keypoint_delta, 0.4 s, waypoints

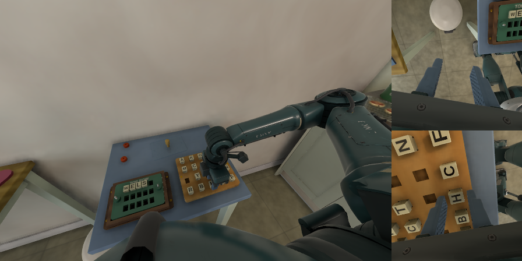R 60 452 239, 1 100 -1, 30 -1 -95, 32. L -411 215 117, -1 100 0, 100 1 -3, 44. Base. Camera 498, 0 65 76, 100 0 0

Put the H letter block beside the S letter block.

R500507500505501484495501516 L500500499500500503500501501 B500500500
